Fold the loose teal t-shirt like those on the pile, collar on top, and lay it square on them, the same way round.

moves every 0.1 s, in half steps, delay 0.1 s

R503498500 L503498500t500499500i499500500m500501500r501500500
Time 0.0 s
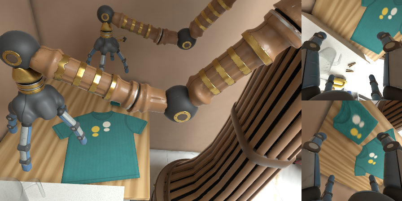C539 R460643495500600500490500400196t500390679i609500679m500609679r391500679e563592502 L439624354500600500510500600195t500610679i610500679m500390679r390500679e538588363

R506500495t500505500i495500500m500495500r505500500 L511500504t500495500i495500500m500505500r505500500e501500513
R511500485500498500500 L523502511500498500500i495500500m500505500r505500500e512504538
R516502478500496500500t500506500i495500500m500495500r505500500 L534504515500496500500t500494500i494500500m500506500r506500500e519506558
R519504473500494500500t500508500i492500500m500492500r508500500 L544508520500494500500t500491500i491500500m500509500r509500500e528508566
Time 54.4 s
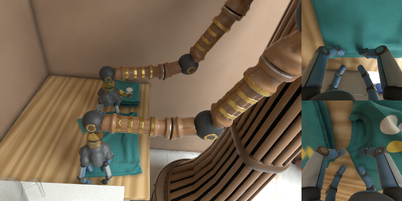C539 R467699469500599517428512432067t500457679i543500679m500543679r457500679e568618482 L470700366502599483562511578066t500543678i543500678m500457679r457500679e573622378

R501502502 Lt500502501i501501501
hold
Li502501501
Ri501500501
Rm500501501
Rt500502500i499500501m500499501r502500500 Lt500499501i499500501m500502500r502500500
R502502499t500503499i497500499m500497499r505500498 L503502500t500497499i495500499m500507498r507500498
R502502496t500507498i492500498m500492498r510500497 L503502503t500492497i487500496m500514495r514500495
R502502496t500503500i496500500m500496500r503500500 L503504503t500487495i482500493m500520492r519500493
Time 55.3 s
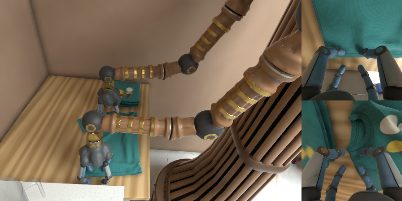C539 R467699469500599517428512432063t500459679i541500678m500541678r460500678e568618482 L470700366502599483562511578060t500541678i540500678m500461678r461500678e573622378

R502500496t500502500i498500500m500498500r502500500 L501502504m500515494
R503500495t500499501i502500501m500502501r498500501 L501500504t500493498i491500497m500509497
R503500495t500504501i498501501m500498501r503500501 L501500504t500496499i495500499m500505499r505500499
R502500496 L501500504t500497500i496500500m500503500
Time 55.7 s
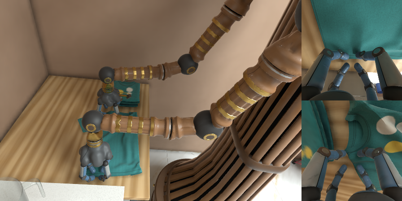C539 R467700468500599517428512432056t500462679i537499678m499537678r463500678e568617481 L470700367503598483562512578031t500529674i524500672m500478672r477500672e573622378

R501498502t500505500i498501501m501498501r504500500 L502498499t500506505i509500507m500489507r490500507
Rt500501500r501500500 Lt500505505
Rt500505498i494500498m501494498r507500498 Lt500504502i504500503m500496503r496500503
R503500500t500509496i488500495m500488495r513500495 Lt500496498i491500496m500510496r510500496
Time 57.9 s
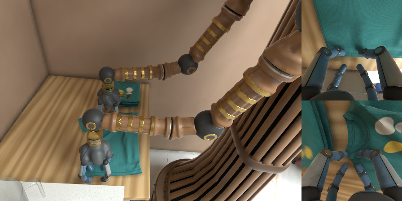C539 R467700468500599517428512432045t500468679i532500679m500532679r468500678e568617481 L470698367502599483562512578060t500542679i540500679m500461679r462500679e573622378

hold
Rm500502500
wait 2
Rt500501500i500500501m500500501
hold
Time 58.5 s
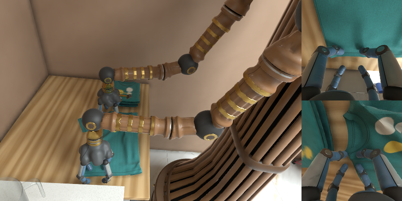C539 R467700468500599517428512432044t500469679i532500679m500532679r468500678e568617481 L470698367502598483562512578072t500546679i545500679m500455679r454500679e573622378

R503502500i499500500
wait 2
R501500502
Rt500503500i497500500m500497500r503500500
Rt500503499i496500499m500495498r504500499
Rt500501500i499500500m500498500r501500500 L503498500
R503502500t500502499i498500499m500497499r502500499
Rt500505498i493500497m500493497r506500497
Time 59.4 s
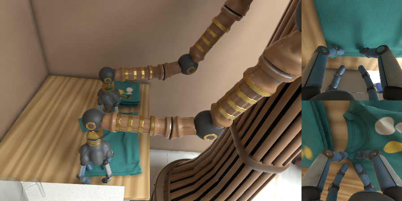C539 R467700468500599517428512432038t500471678i529500678m500528678r471500678e568617481 L470698367502598483562512578072t500546679i545500679m500455679r454500679e573622378

Rt500503501i497500501m500498501r503500501
Rt500502501
Rr500500502
Rt500504498i496500498m500495498r505500498
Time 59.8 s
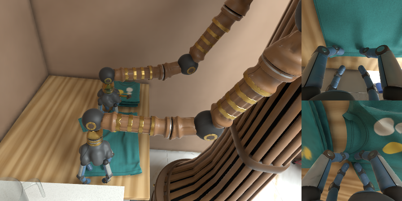C539 R467700468500599517428512432031t500474679i525500678m500524678r473500679e568617481 L470698367502598483562512578072t500546679i545500679m500455679r454500679e573622378

R501502502t500500501i501500501m500501501r501500500
Rt500500501i501500500
Rt500501499i497500499m500498499r503500499
R503502500t500502500i501501501m500500501r501500501
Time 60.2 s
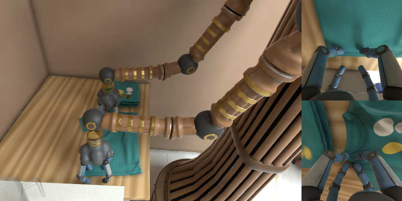C539 R467700468500599517428512432028t500475679i524500678m500523678r475500678e568617481 L470698367502598483562512578072t500546679i545500679m500455679r454500679e573622378

Rt500503499i499500500m500498499r503500499
Rt500506498i493500497m500493497r508500496
R503502500t500500501i501500501m500501501r501500500
R501502502t500502501i499501502m500499502r502500502
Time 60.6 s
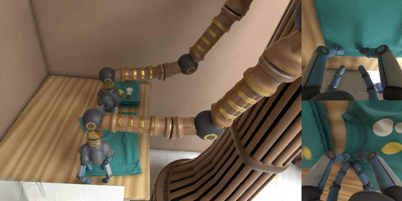C539 R467701468500599517428512432019t500480677i520499676m500519676r481500676e568617481 L470698367502598483562512578072t500546679i545500679m500455679r454500679e573622378

hold
R503502500t500501499i503501501m500503501r499500500
Rt500506497i495501497m500495497r507500496
Rt500510495i489501494m500488494r513500492
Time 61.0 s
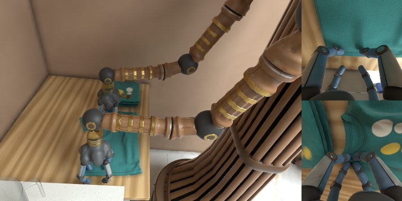C539 R467700468500599517428512432018t500481678i519499677m500518677r480500678e567617481 L470698367502598483562512578072t500546679i545500679m500455679r454500679e573622378

Rt500511495i486500493m500485493r516500492
Ri488500494
hold
R501500502t500506497
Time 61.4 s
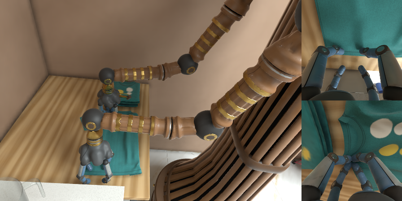C539 R467701468500598517428512432004t500487676i513498674m498511674r487502675e568617481 L470698367502598483562512578072t500546679i545500679m500455679r454500679e573622378

R501502502r511498494
Rm502491495
R501502502
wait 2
R503504500t500507496
hold
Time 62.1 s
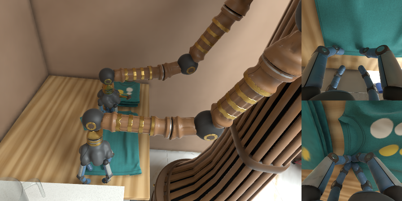C539 R467702468500599517428512432004t500487676i513498674m498511674r486502676e567617481 L470698367502598483562512578072t500546679i545500679m500455679r454500679e573622378

hold
hold
R501504502
hold
hold
hold
hold
R503502500
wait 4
R501500502 L500498500t500501500i502500500m500498500r499500500
R503494500 L497498500500502500500t500503500i503500500m500497500r497500500
R502490499 L496498498498504501500i503500500m500497500
R502488496 L496496498498504501500i503500500m500497500
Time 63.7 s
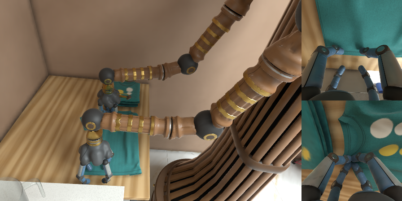C539 R467701468500599517428512432004t500487676i513498675m498511674r486502676e568617481 L470698367502598483563512577075t500548679i547500679m500453679r453500679e572622378

R503486492i490502495 L497496497500504500500t500502500i503500500m500497500r497500500
R502488487 L499498498501504502500t500502500
R501488483 L502500499
R501490483r512498493 L503502500
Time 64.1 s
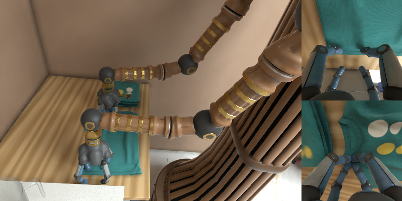C539 R467699466500598517428512432004t500487676i513498675m498511675r486502676e567617481 L469698366501598483565512575081t500550679i550500679m500450679r450500679e573622378

R501492483 L503504500
R501494483 L503504500
R501496489
hold
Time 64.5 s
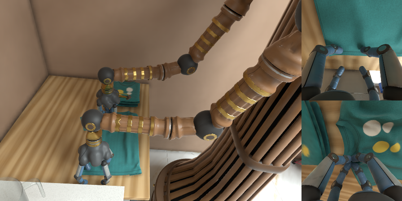C539 R467697463500598517428512432004t500487676i513498675m498511675r486502676e566617480 L469699366501599483565513575081t500551679i551500679m500449679r449500679e573622378

hold
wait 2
R503498500 L500500500
L502502499
L502504499
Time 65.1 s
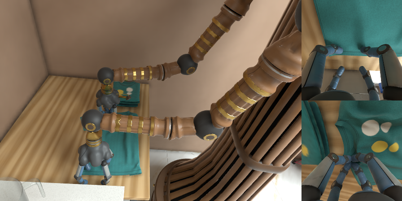C539 R467697462500598517428512432004t500487676i513498675m498511675r486502676e567617480 L469699366501599483565512575082t500551679i551500679m500449679r449500679e572621378

L502506499
hold
hold
Li501501500
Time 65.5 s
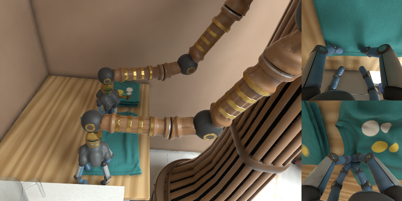C539 R467697463500598517428512432004t500487676i513498675m498511675r486502676e566617480 L469699366501599484565512575081t500550679i550500679m500449679r449500679e572621378

hold
Lt500497500i497501500m500503500r503500500
Lt500496499i494500499m500506498r506500498
L503502500t500492498i487500497m500513497r513500497
L504502499t500488496i482500494m500518494r518500494
hold
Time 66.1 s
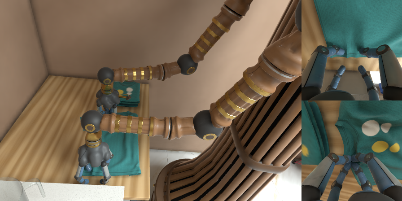C539 R467697463500598517428512432004t500487676i513498675m498511675r486502676e566617480 L469700366501599483565512575061t500542676i539500676m500461676r461500676e572622378

L503502500t500492498i490500497m500511497r511500497
Lt500495500i495500500
L502502499t500498501i499500501m500501501r501500501
L502502499t500500502i502500503m500497503r497500503
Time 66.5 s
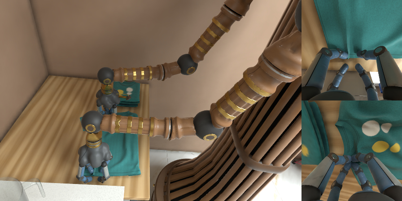C539 R467697463500598517428512432004t500487676i513498675m498511675r486502676e567617480 L469700366501599483565512575043t500534675i529500673m500471673r471500673e572622378

L502504499t500502502i504500503m500496503r496500503
Lt500503502i504500503m500495503r495500503
Lt500503502i504500502
Lt500503502
Lt500504503i505500502m500497502r497500502
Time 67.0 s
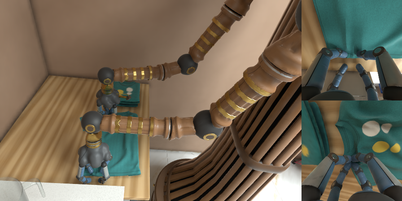C539 R467697463500598517428512432004t500487676i513498675m498511675r486502676e566617480 L469700366501599483565512575049t500534676i534500677m500465678r464500678e572621378

Lt500506503m500496502r496500502
Lt500502501i498500500m500503499r503500499
L503504500t500497499i491500497m500511495r511500495
Lt500493498i486500495m500517493r517500493
hold
L502502499t500495499i492500497
